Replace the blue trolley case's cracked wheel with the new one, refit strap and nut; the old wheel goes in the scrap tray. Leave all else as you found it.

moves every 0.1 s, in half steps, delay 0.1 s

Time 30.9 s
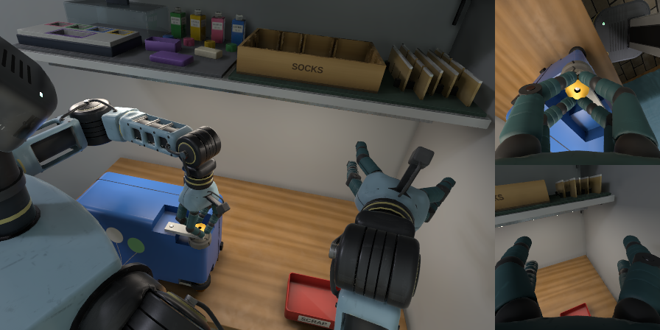C533 R565563348548511587586511451112t519434631i519566631m481566631r481434631e539632286 L484632382500600500445500417001t519509629i519492630m481491629r481508629e416586418

L495498498500354500500t499497499i500506497m500506497r500494497
L495498498500356500500t499498500i500505498m500504498r500495498
L495498498500356500500t499499500i500503499m500503499r500497499
L495498498499356498500t499499500m500502499
L496498500499356498500t499500501i500501500m500501500r500499500e499482498
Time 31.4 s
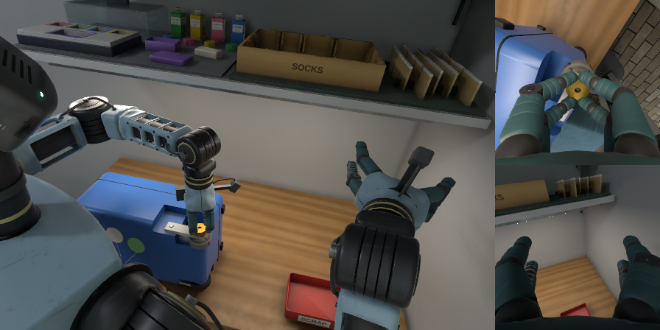C533 R565563348548511587586511451112t519434631i519566631m481566631r481434631e538632286 L484632382500600500545500411001t519509630i519492630m481491629r481508630e416584417

L496498500500356500500
L497498499500356500500t499501500i500499500m500500501r500500501
L497498499500354500500
L497498499499354498500i500499500r500501500
L497500499499354498500i500499500m500499500
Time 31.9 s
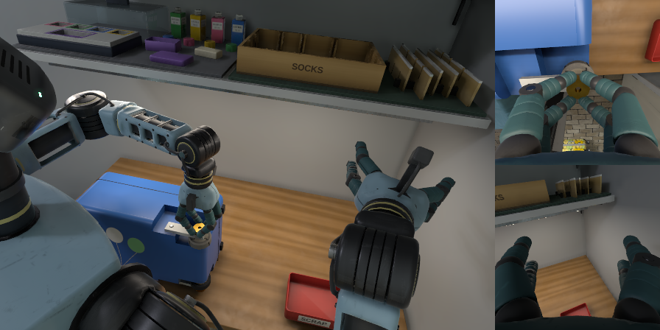C533 R565563348548510587586511451112t519434631i519566631m481566631r481434631e539632286 L484632382500600500600500494004t519511630i519491630m481490631r481509631e416581417

L497500499499356498500
L496500500500356500500
L496498500500356500500
L496500500498356501500t500499500i500501500m500501500r500499500
L496498500497356499500m500502499r500498499
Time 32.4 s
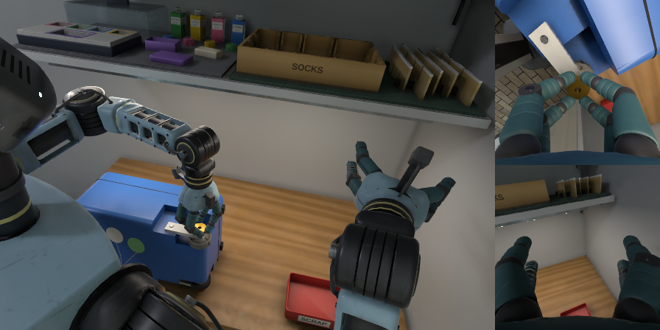C533 R565563348548510587586511451112t519434631i519566631m481566631r481434631e539632286 L484632382500600501555499583005t519511630i519490630m481489630r481510630e415578417

L496498500499356498500i500502499m500503499
L496498500500356500500i500501500m500502500
L496500500500356500500m500501500r500499500
L496500500500362500500i500501500r500501500
L496500500499400498500t500502500i500498500m500499500r500502500
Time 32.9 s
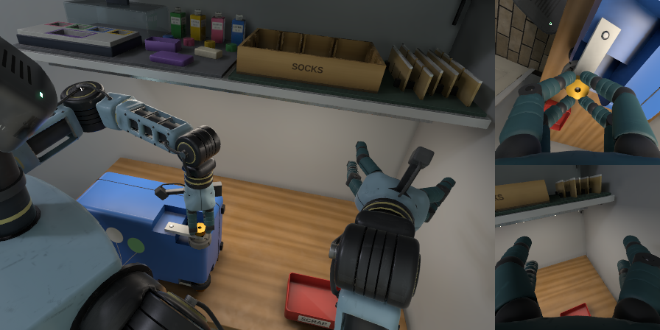C533 R565563348548510587586511451112t519434631i519566631m481566631r481434631e539632286 L484632382500600500456500590004t519511630i519490630m481489631r481509630e415575416

Lt500506500i500494500m500495500r500507500
Lt500508501i500492501m500492500r500509501
Li500492501m500493500r500508501
L497498499500500500500i500493500m500494500
Li500497500m500498500
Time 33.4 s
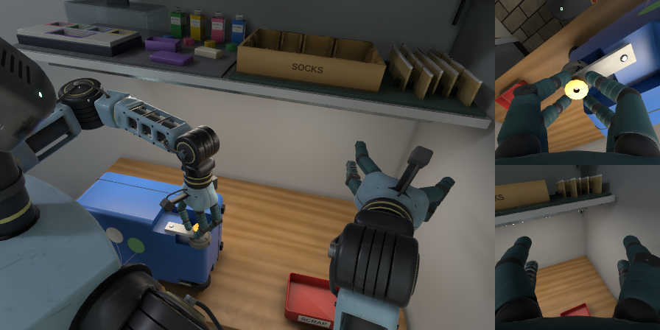C533 R565563348548511587586511451112t519434631i519566631m481566631r481434631e539632286 L484632382501600500429500571020t519518631i519482631m481482631r481518631e415575416

Lr500501500
Li500501500
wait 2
L497500499500546500500
L496500497500592500500
L497500499500630500500
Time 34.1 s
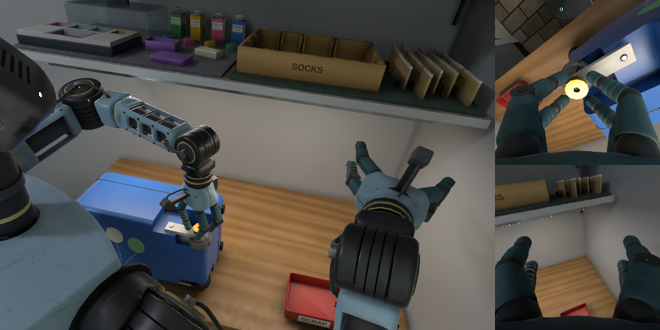C533 R565563348548510587586511451112t519434631i519566631m481566631r481434631e539632286 L484632382500600500438500578021t519519631i519481631m481481631r481519631e415575416

L497500499500642500500
L497498499503644501500
L497498499502644499500
L496500497503644501500
L497500499500644500500
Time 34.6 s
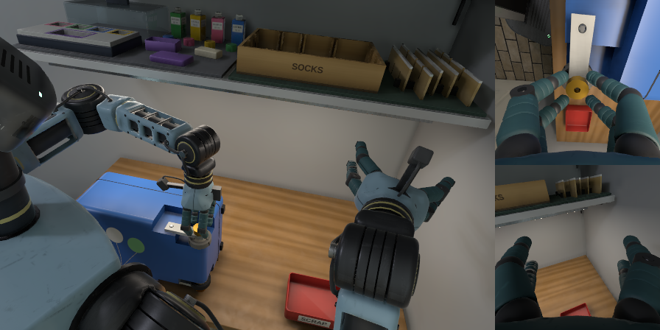C533 R565563348548511587586511451112t519434631i519566631m481566631r481434631e539632286 L484632382500600500534500594021t519519631i519481631m481481631r481519631e415579417

L497500499500644500500
L497500499500644500500
L496498500502644499500
L497498499502644499500
L497498499502644499500
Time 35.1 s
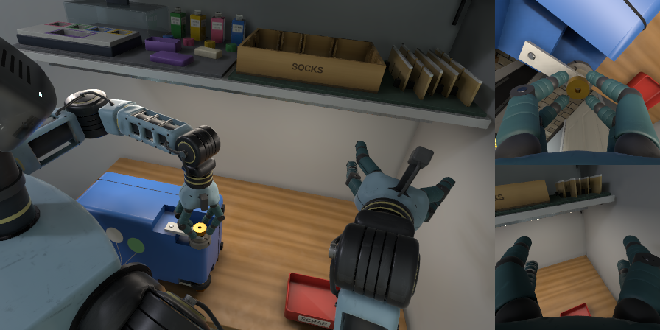C533 R565563348548511587586511451112t519434631i519566631m481566631r481434631e539632286 L484632382500600500598500518021t519519631i519481631m481481631r481519631e416582417

L497500499501644502500
L496500500501644502500
L497500499500644500500
L497498499500644500500
L497498499500644500500
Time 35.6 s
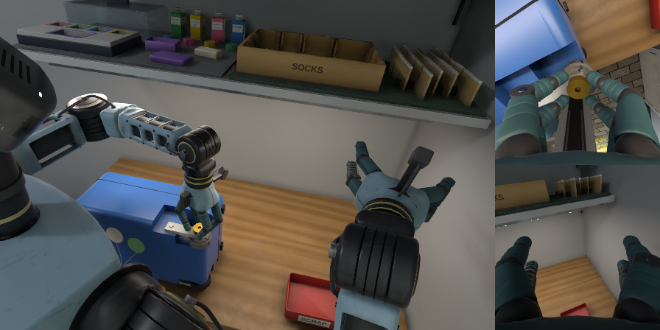C533 R565563348548511587586511451112t519434631i519566631m481566631r481434631e539632286 L484632382500600500573500431021t519519631i519481631m481481631r481519631e416584417

L496498500502644499500
L497500499500644500500
L497500499500646500500
L497500499500646500500
L497500499500644500500
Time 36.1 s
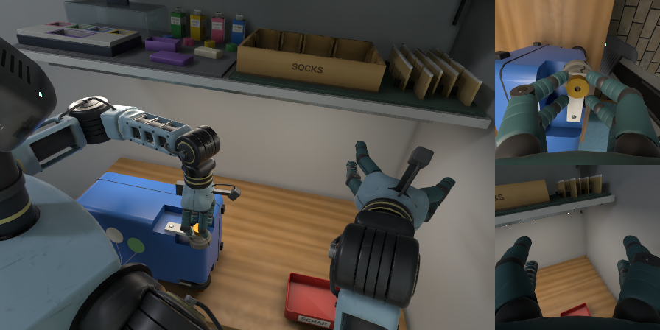C533 R565563348548510587586511451112t519434631i519566631m481566631r481434631e539632286 L484632382500600500467500406021t519519631i519481631m481481631r481519631e417586417

L497500499500644500500
L497498499500644500500
L497498499500644500500
L497498499500644500500
L497500499500636500500
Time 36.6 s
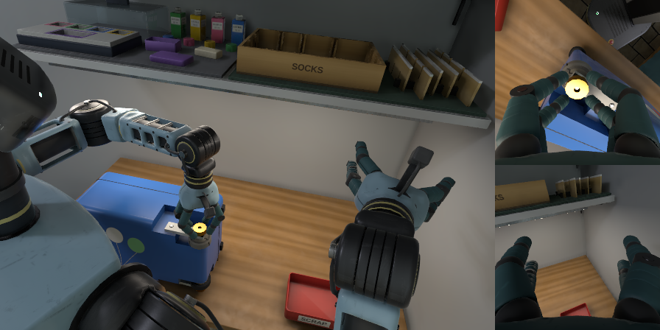C533 R565563348548510587586511451112t519434631i519566631m481566631r481434631e539632286 L484632382500600500402500481021t519519631i519481631m481481631r481519631e417587417

L497500499500598500500
L497500499502554499500
hold
Lt500495500i500505500m500504500r500495500
hold
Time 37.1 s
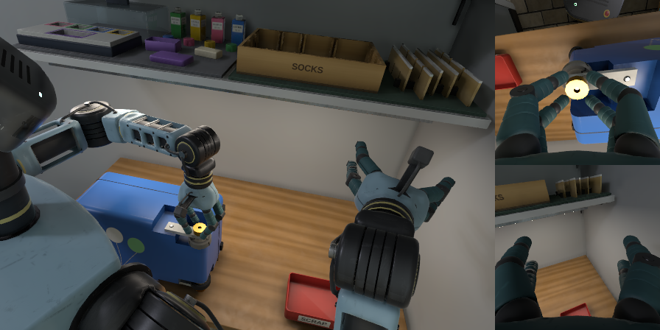C533 R565563348548510587586511451112t519434631i519566631m481566631r481434631e539632286 L484632382501600500406500535021t519518631i519481631m481481631r481519631e417588417

Lt500495500i500505500m500504500r500495500
Li500504500m500504500r500496500
Lt500497499i500504499m500504499r500496499
Lt500495498i500507498m500507498r500493498
L496498500500492500500t500496499i500504499m500504499r500496499
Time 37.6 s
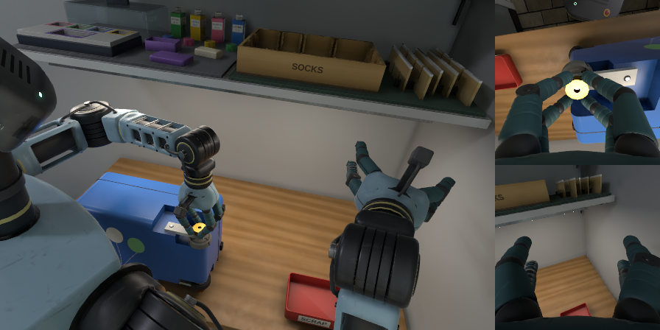C533 R565563348548510587586511451112t519434631i519566631m481566631r481434631e539632286 L484632382501600500406500534008t519512631i519488631m481486631r481512631e417588417

L496498500500454500500r500497499
L496498500500410500500i500503499
L497498499500376500500
L497498499499362498500
L497498499499360498500t500499499i500502499m500503499r500499500
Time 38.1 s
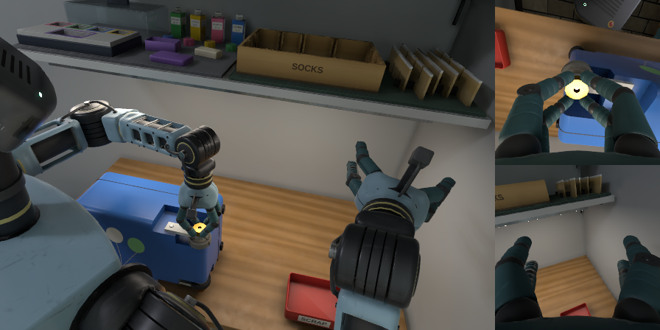C533 R565563348548510587586511451112t519434631i519566631m481566631r481434631e539632286 L484632382500600501401500485006t519511631i519488631m481487631r481511630e417587417

L496498500499358498500i500501499m500502499r500501500
L496498500499358498500m500501499
L496498500499358498500t499497499i500503499m500504498r500498499
L496498500499358498500i500504499m500505498r500496499e497484499
L496498500500358500500t500496499
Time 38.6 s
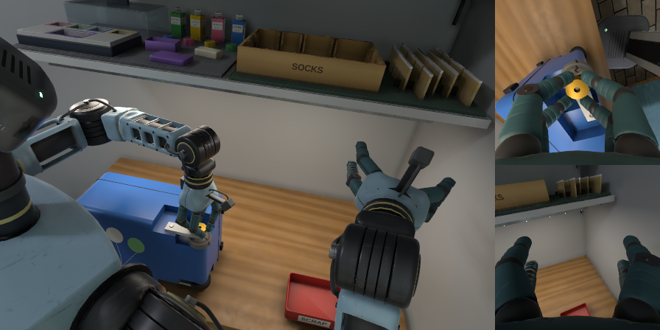C533 R565563348548511587586511451112t519434631i519566631m481566631r481434631e539632286 L484632382500600500461501408007t519512631i519489630m481487630r481511630e416586417

L496498500500358500500
L496498500500358500500r500498499
L496498500499358498500
L496498500499358498500
L495498498499358498500t499498499m500503499
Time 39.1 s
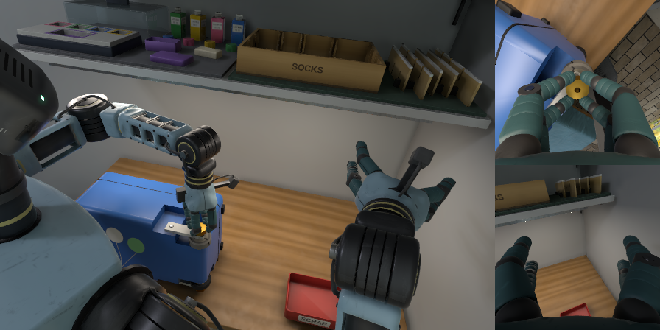C533 R565563348548511587586511451112t519434631i519566631m481566631r481434631e539632286 L484632382500600500559500419004t519510631i519490630m481488630r481510630e416583417

L495498498500358500500i500501499r500499499
L497498499500358500500t499499500i500500499m500501500
L497498499500358500500r500499500
L497498499499358498500t500497499i500502499m500504499r500497499
L496498500499358498500i500503499r500496499
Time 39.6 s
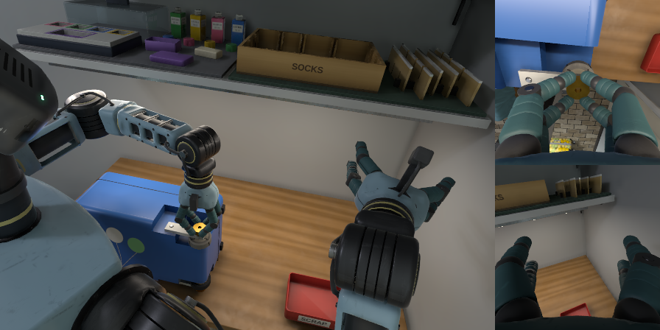C533 R565563348548510587586511451112t519434631i519566631m481566631r481434631e539632286 L484632382500600500600500508005t519511631i519490630m481487630r481511630e416581417

L496498500499358498500r500497499
L496498500500358500500i500502500m500503499
L497498499500358500500t499499499i500501500m500502499r500498499
L497498499500366500500t499500500m500501500r500499500
L496496500499404498500i500500501
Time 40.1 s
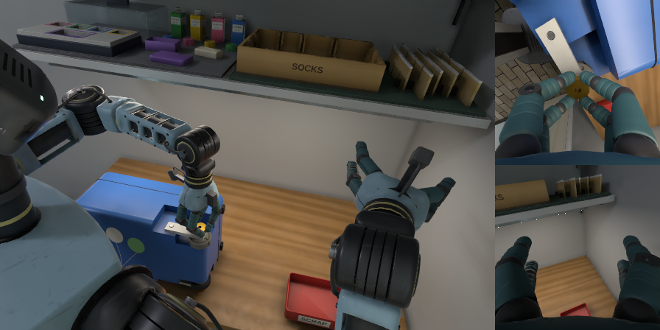C533 R565563348548510587586511451112t519434631i519566631m481566631r481434631e539632286 L484632382500600501545499589004t519510630i519490630m481489630r481510630e415578417

L496494500i500501500
L496494500
Li500501500
L496496500500500500500i500500499m500501500r500501500
L497498499i500499500
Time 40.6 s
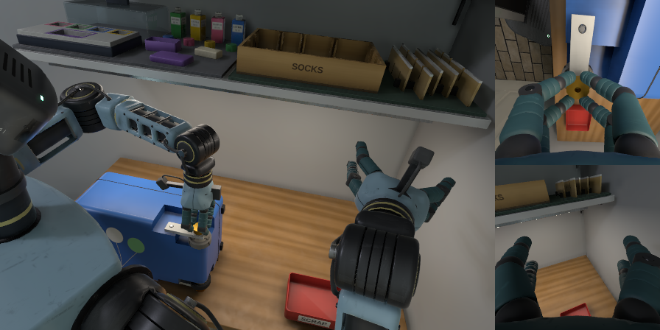C533 R565563348548510587586511451112t519434631i519566631m481566631r481434631e539632286 L484631382501600500514500599004t519511631i519490630m481488631r481510630e415577417

hold
Lt500501500m500500499
L497492499
L497480499
L493470513t500498499i500502499m500502499r500498499
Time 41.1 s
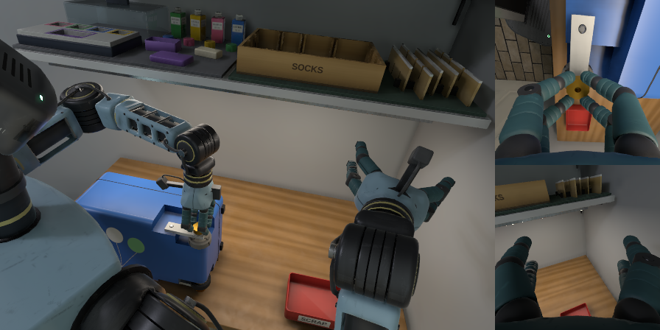C533 R565563348548510587586511451112t519434631i519566631m481566631r481434631e539632286 L484631382501600500514500599006t519511631i519489630m481487630r481511630e415577416

L490468535t500497499i500503499m500504499r500496499
L485474563500502500500
L480484589500504500500
L476494598i500504499
L477506590500504500500
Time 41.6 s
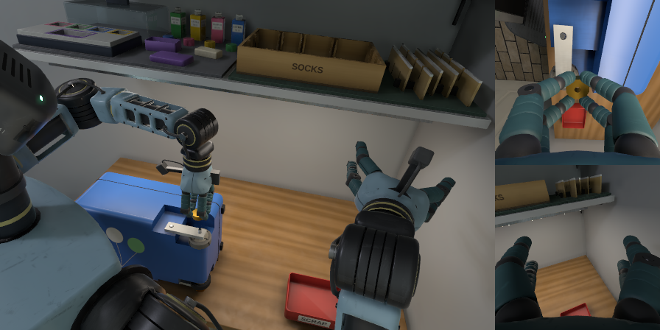C533 R565563348548510587586511451112t519434631i519566631m481566631r481434631e539632286 L482625392501600500516500599004t519510630i519490630m481489630r481510630e408576419

L482516567i500503499
L489524538i500502499m500502499r500498499
L495522516t499500500i500500499m500501500r500500499
L497514504t499506500i500494500m500495500r500506500
Lt500512501i500488501m500489501r500512501
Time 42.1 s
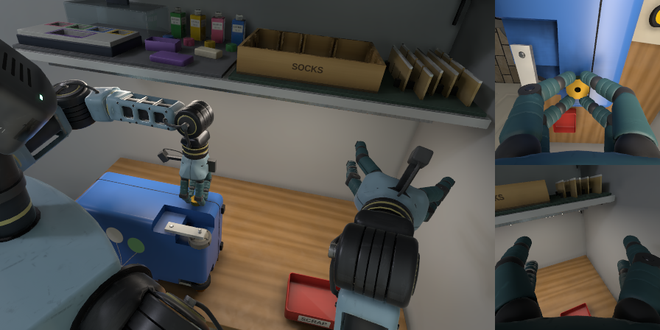C533 R565563348548511587586511451112t519434631i519566631m481566631r481434631e539632286 L479629404500600500517500599005t519511631i519489630m481489630r481511630e404578421

Lt500513501i500487501m500488501r500513501
Lt500510501r500511501
Lt500504500m500495500r500505500
hold
hold
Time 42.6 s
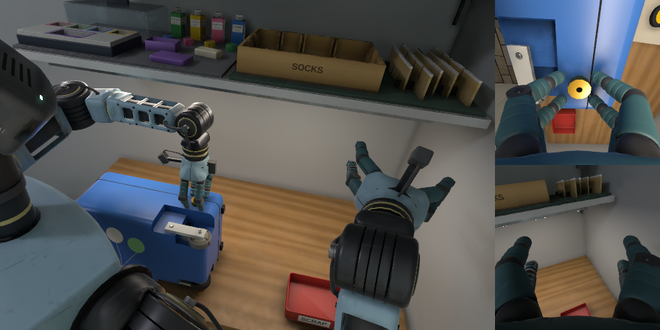C533 R565563348548511587586511451112t519434631i519566631m481566631r481434631e539632286 L479630404500600500517500599033t519525631i519476631m481476631r481525631e404579421

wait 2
L497486499
L496472497
L495458482500502500500
L495454462
L494468430500504500500
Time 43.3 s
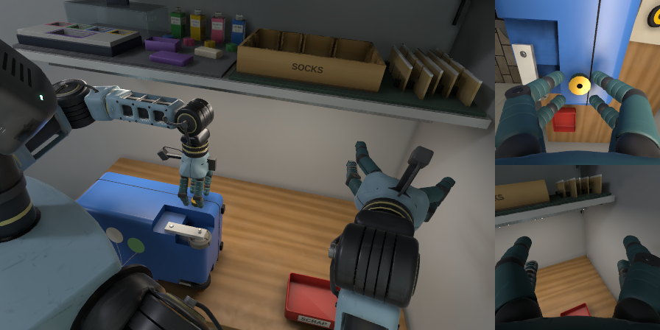C533 R565563348548511587586511451112t519434631i519566631m481566631r481434631e539632286 L479625402500600500517500598033t519525631i519476631m481475631r481525631e405576421

L493488408
L492510404500504500500
L492524415
L494532444
L494532469
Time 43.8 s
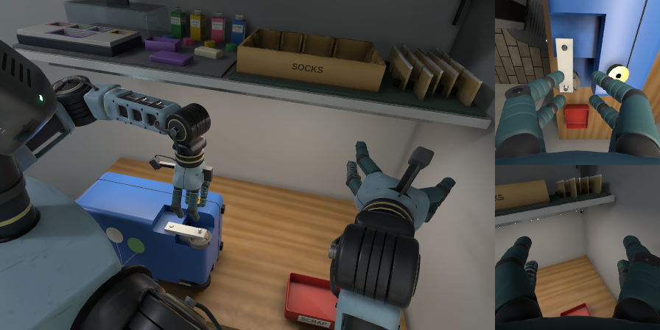C533 R565563348548510587586511451112t519434631i519566631m481566631r481434631e539632286 L478624387500600501519499598033t519525631i519476631m481475631r481525631e409574419

L496522489
L496512497
hold
hold
hold
